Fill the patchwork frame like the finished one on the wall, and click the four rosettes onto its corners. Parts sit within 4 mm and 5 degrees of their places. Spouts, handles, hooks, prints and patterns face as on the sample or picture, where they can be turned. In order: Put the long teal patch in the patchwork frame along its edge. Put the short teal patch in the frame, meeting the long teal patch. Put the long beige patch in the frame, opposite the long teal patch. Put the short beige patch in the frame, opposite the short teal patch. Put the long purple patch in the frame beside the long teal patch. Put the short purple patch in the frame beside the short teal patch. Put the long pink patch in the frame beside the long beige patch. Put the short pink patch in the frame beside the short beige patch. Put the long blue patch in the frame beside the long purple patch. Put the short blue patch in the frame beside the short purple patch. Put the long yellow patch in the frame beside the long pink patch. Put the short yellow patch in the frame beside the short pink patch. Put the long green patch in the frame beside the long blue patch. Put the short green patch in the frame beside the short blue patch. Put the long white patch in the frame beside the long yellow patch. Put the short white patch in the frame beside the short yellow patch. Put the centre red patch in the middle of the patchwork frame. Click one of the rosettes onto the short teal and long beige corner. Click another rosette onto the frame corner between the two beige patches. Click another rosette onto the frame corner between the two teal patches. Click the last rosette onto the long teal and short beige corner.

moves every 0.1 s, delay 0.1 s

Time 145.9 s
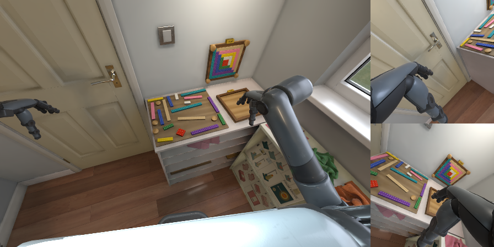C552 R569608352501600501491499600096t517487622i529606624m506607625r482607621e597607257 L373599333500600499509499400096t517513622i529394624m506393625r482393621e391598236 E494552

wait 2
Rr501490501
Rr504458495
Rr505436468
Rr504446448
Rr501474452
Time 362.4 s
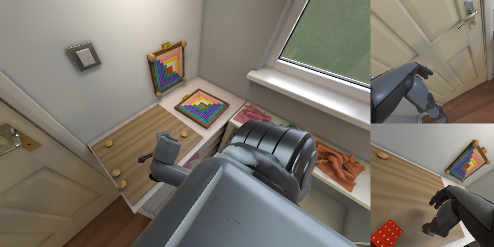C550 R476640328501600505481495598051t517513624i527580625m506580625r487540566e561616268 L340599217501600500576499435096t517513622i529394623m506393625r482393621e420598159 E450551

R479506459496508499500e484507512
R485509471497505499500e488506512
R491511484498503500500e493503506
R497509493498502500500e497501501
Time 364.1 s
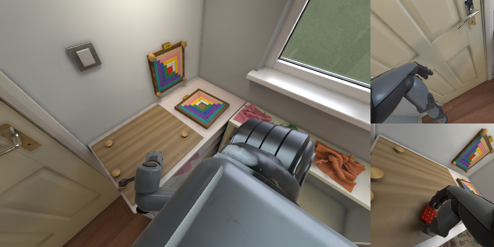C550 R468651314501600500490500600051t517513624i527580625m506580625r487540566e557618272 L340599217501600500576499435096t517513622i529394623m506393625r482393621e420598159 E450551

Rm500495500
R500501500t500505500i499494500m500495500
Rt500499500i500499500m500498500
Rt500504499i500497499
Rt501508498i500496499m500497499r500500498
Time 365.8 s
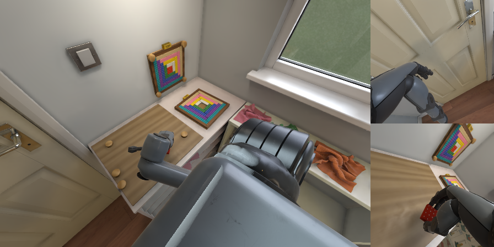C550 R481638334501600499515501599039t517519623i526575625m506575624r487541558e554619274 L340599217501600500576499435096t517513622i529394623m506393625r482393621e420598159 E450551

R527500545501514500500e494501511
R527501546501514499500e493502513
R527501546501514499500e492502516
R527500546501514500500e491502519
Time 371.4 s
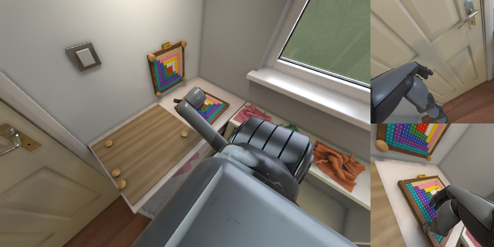C550 R517639387501600500526499597043t517517623i526576625m506577625r487540567e558616293 L340599217501600500576499435096t517513622i529394623m506393625r482393621e419598159 E450551

R475502453e500503475
R476504455
R480507460
R486509472
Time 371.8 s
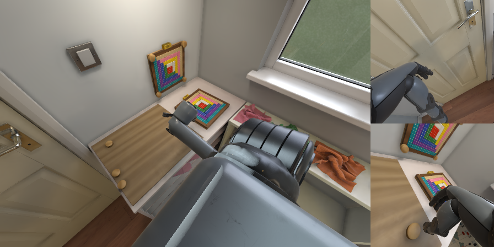C550 R505640365501600500526499597043t517517623i526576625m506577625r487540567e558618279 L340599217501600500576499435096t517513622i529394623m506393625r482393621e420598159 E450551

R492511484
R496509494
R499505499
hold
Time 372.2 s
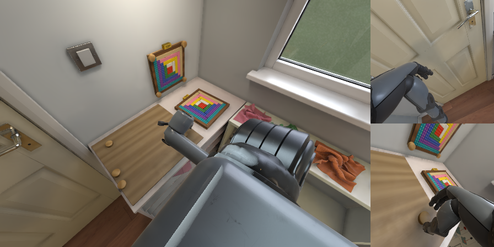C550 R503644361501600500526500597043t517517623i526576625m506577625r487540567e558618276 L340599217501600500576499435096t517513622i529394623m506393625r482393621e420598159 E450551

hold
R500500500
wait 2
R499506500
R498512499
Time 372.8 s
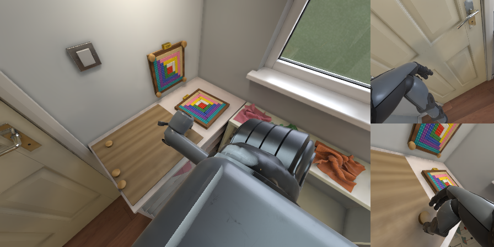C550 R502645361501600500526500597043t517517623i526576625m506577625r487540567e558618276 L340599217501600500576499435096t517513622i529394623m506393625r482393621e420598159 E450551

R499513499
R500512500
R500509500
R500507500t500503500i500497500m500497500
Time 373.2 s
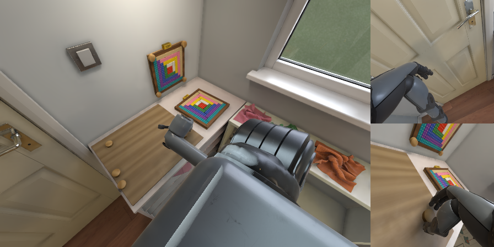C550 R502650361501600500526500597043t517517623i526576625m506577625r487540567e558618275 L340599217501600500576499435096t517513622i529394623m506393625r482393621e420598159 E450551

Rt500505500i500495500m500494500
R500502500t500505500
Rt500504500i500495500m500494500
Rt500504500i500495500m500494500
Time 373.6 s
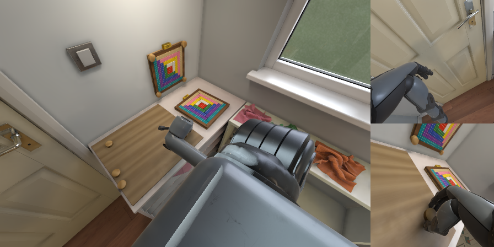C550 R502651361501600500526500597033t517521623i526571625m506571625r487540567e558618274 L340599217501600500576499435096t517513622i529394623m506393625r482393621e420598159 E450551

Ri500495500m500494499
Rt500498500i500495500m500500499
Rt500504500i500499500m500497499
Rt501513498i500496499m500494498r500500498
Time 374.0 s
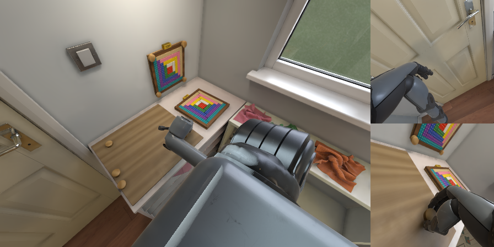C550 R502651361501600500526500597031t517520624i525567625m506569625r487540567e558618274 L340599217501600500576499435096t517513622i529394623m506393625r482393621e420598159 E450551

R500498500t501517496i500495498m500492498r500500497
R500490500
R502480502t501516496i499493498m500491497r500500497e501500507
R510472509i499492498m500490497r500500497
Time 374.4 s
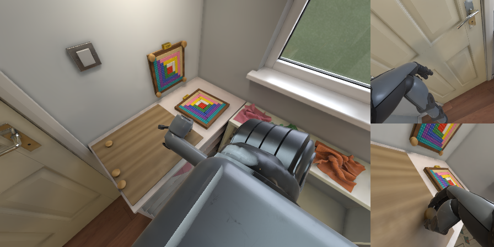C550 R502647361501600500526500597027t517524623i525567624m506568625r487540563e558618275 L340599217501600500576499435096t517513622i529394623m506393625r482393621e420598159 E450551

R521469518
R532476527t501516496r500500497
R540487532t501517496
R543494535t501518496m500490497r500501497e516493512
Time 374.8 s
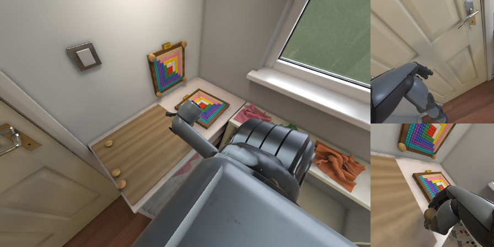C550 R513637370501600500526500597027t517524623i525567624m506567625r487540560e560617279 L340599217501600500576499435096t517513622i529394623m506393625r482393621e420598159 E450551

R543497536t501520495i499491498m500489496e517492513
R543499536t501521495i499490498m500488496r500501498
R543501536r500501498
R543501535
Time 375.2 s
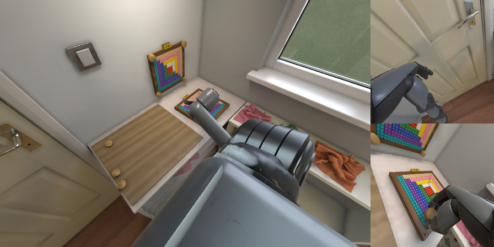C550 R532636385501600499526500597027t517524623i525567624m506567625r487541558e566614285 L340599217501600500576499435096t517513622i529394623m506393625r482393621e420598159 E450551

R543500535
R543500535e512489518
R543500536e512488520
R543501536e509488521
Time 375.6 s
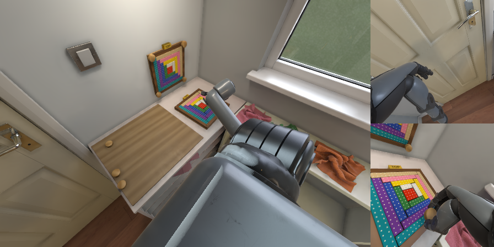C550 R553636402501600499526500597027t517523624i525566625m506567625r487542556e572609294 L340599217501600500576499435096t517513622i529394623m506393625r482393621e420598159 E450551

R542502535e507488522
R540505533
R536507529
R523512519
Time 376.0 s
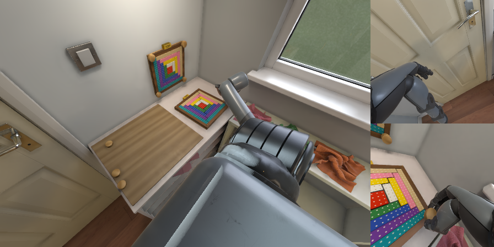C550 R571638416500600499526500597027t517523624i525566625m506567625r487542556e575604304 L340599217501600500576499435096t517513622i529394623m506393625r482393621e420598159 E450551

R511515509
R503511502
R500505500
hold
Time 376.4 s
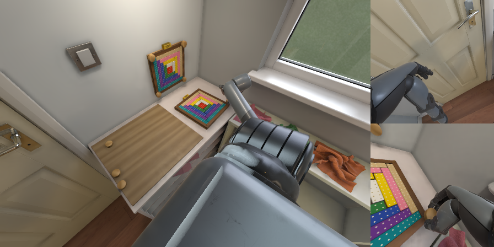C550 R574642418501600500526500597027t517523624i525566625m506567625r487542556e574604305 L340599217501600500576499435096t517513622i529394623m506393625r482393621e420598159 E450551

hold
R500501500t503522494m500489496r500501500
hold
hold
hold
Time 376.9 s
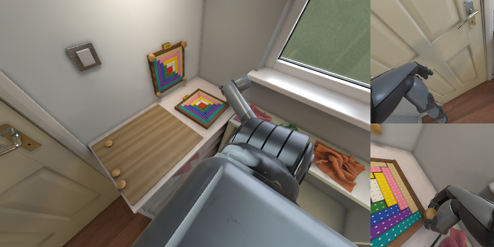C550 R574642418501600500526500597027t517524624i525566625m506567625r486543556e574604305 L340599217501600500576499435096t517513622i529394623m506393625r482393621e420598159 E450551

R499502499
R499504499
R500504499
R500504499
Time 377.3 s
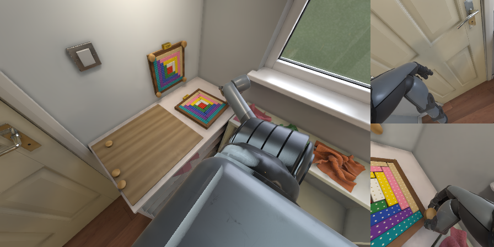C550 R574643418501600500526500597027t517524624i525566625m506567625r486543556e574604305 L340599217501600500576499435096t517513622i529394623m506393625r482393621e420598159 E450551

R500504500
R500503500
R500503500
R500503500
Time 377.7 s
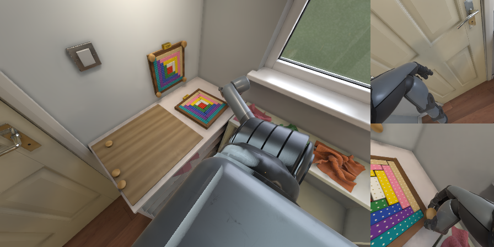C550 R574645418501600500526500597027t517524624i525566625m506567625r486543556e573604305 L340599217501600500576499435096t517513622i529394623m506393625r482393621e420598159 E450551

R500502500
hold
hold
hold
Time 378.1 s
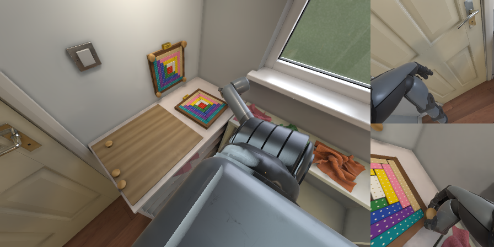C550 R574646418501600500526500597027t517524624i525566625m506567625r486543556e573604305 L340599217501600500576499435096t517513622i529394623m506393625r482393621e420598159 E450551

R500501500
R500502500t501516496i500493498m500492497
Rt500506499i500498499m500497499
Rt500499500i500501500m500501500
Rt500499500i500501500m500501500
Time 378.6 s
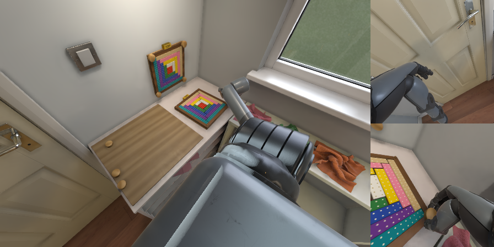C550 R574646418501600500526500597028t517523624i525567625m506568625r486543556e573605305 L340599217501600500576499435096t517513622i529394623m506393625r482393621e420598159 E450551

Rt500498500i500502500m500502500
Rt500498500i500502500m500502500
Rt500495500i501506500m500506500r500499502
Rt500497500m500505500r500499505
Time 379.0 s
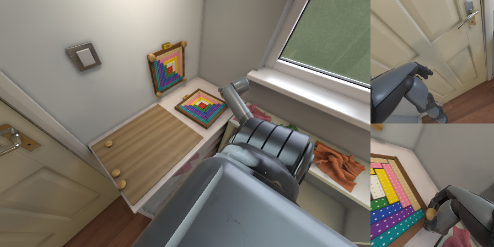C550 R574646418501600500526500597034t517520624i526570625m506571625r486543557e573605305 L340599217501600500576499435096t517513622i529394623m506393625r482393621e420598159 E450551

Rt500499500m500503500r500497507
Rt500501500i500501500r500498507
Rr500499505
R500496500t500501500r500500503
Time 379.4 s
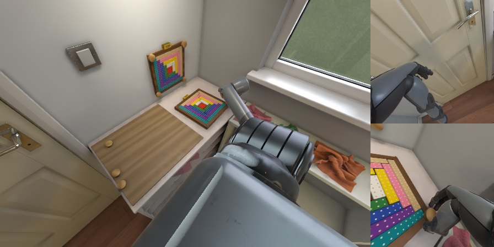C550 R574646418501600500526500597039t517519624i526574625m506575625r487540565e573605305 L340599217501600500576499435096t517513622i529394623m506393625r482393621e420598159 E450551

R500492500
R500491500r500500501
R500492499
hold
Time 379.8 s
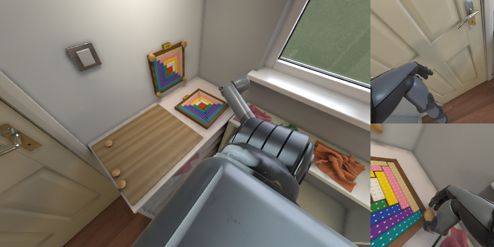C550 R574643418501600500526500597038t517519624i526574625m506575625r487540566e573604305 L340599217501600500576499435096t517513622i529394623m506393625r482393621e420598159 E450551

R500498500
hold
Rt500506500i499494500m500493499
Rt500511500i499489500m500488499
Rt500512500i499488500m500487500
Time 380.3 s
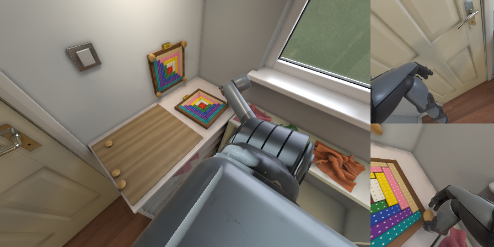C550 R574642418501600500526500597029t517524624i526569625m506569625r487540566e574604305 L340599217501600500576499435096t517513622i529394623m506393625r482393621e420598159 E450551

Ri499494500m500493500
Rt500505499i500497499m500498499
Rt500501500i500497500m500498500
Rt500501500i500499500m500499500
Rt501508498i500496499m500495499r500500499
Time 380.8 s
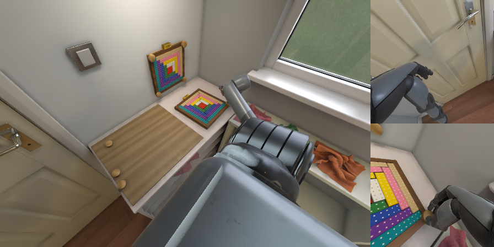C550 R574642418501600500526500597013t517532623i525561625m506561624r487540566e574604305 L340599217501600500576499435096t517513622i529394623m506393625r482393621e420598159 E450551

Rt500501500i500498500m500498500r500500501
Rt500504499i500498499m500498499r500501500
Rt500507498i500495499m500496499r500500498
Rt500499500i500501500m500499500r500500501
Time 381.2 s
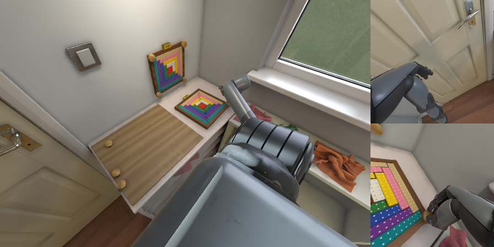C550 R574642418501600500526500597004t517537622i525558624m506558624r487541566e574604305 L340599217501600500576499435096t517513622i529394623m506393625r482393621e420598159 E450551

R501501500t500503499i500499500m500498500r500500499
R502503501t499495502i500503501m500503501r500500501
R501505501
R500506501
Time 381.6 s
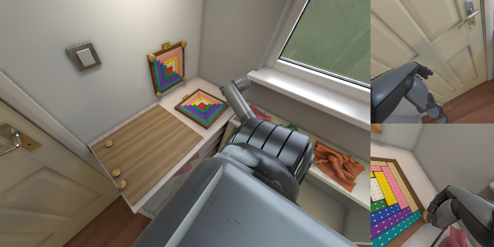C550 R574643418501600500526500597004t517537623i524558624m506558624r487540566e574604305 L340599217501600500576499435096t517513622i529394623m506393625r482393621e420598159 E450551

R500509500t500497501
R500512499t500497501
R501513499t501496501
hold
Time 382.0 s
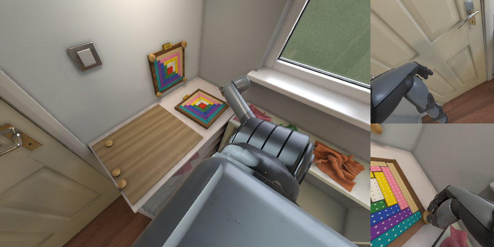C550 R574643419501600501526499597005t516537623i525559624m506559624r487540566e573604307 L340600217501600500576499435096t517513622i529394623m506393625r482393621e420598160 E450551

R501511500499500500500t501495501
R500506500t501494501
R500500500t501494502
R500493499m500500501
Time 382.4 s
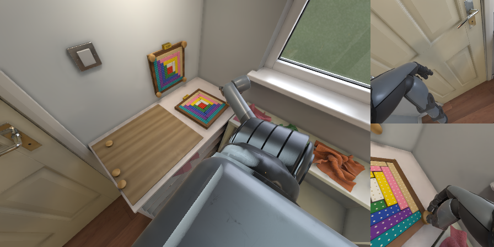C550 R574643419501600500526500597008t517535623i525559624m506559624r487540566e573604305 L340599217501600500576499435096t517513622i529394623m506393625r482393621e420598159 E450551

R500489499t500500501i500499500m500499500
R500488499t499502499i500500501m500500501
R500492499i500500501m500501500
Ri500501500m500501500
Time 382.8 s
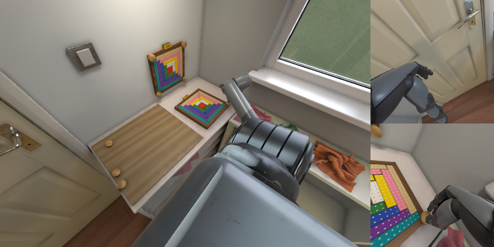C550 R574639418501600500526500597009t517534624i525559625m506559625r487540566e574603306 L340599217501600500576499435096t517513622i529394623m506393625r482393621e420598160 E450551

Ri500500499
R500500501
hold
hold
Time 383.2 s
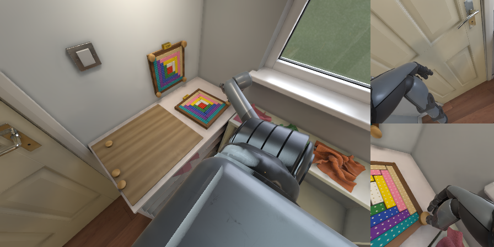C550 R574639418501600500526500597009t517534623i525559624m506559625r487540566e574603305 L340599217501600500576499435096t517513622i529394623m506393625r482393621e420598159 E450551

hold
R491500496
R481499491
R469499486
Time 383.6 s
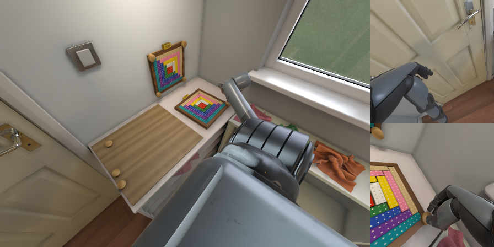C550 R570639417501600500526500597009t517534623i525559624m506559625r487540566e573605304 L339599217501600500576499435096t517513622i529394623m506393625r482393621e419598159 E450551

R459499482t500496500i500504500m500504500
R452500479t500491500i501509500m500509500e491510490
R450500478t500486500i501514500m500514500
R450500478t500486500i501514500m500514500
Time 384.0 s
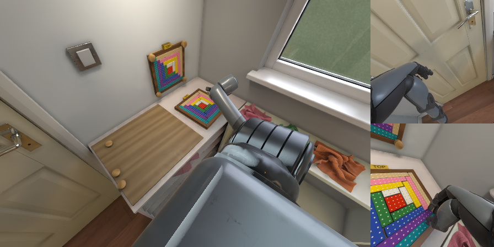C550 R550639408501600500526499597024t517527623i525567624m506567625r487540566e569609300 L340599217501600500576499435096t517513622i529394623m506393625r482393621e420598159 E450551

R449500479
R449500479
R450499478
R450499478
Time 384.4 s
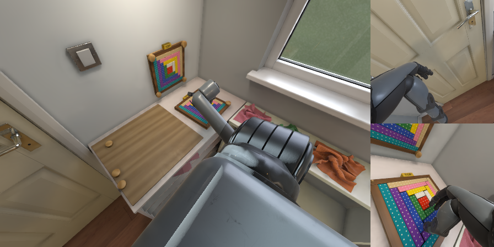C550 R528639399501600500526499597043t516517623i526576624m506577625r487540566e561614298 L340599217501600500576499435096t517513622i529394623m506393625r482393621e420598159 E450551

R450500478e482507501
R450500479e481506503
R450500479e478506503
R450500479
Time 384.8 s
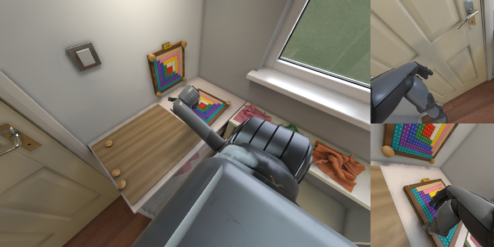C550 R506639390501600500526499597043t516517623i526577624m506577625r487540566e553617298 L340599217501600500576499435096t517513622i529394623m506393625r482393621e420598159 E450551

R450500478
R450499478
R450499478
R450500478
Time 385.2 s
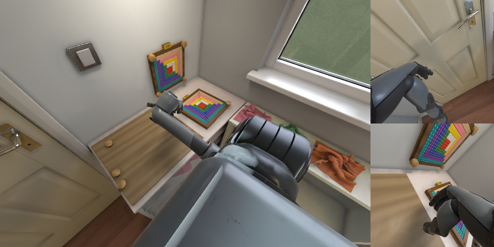C550 R484639381501600500526500596043t516517623i526577624m506577625r487540566e540619299 L340599217501600500576499435096t517513622i529394623m506393625r482393621e420598159 E450551

R450500478e471500504
R450500478500499500500
R450500478e472496509
R450500478e472494513
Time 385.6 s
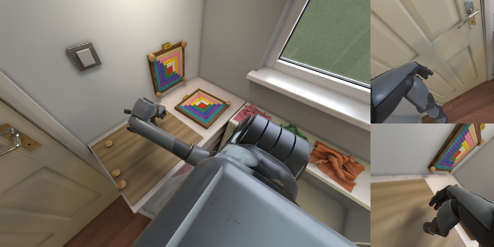C550 R462639372501600500526500597043t516517623i526577624m506577625r487540566e527618302 L340599217501600500576499435096t517513622i529394623m506393625r482393621e420598159 E450551

R451499479e472492515
R451499479e470490513
R451500478e465490506
R451500478e461489499
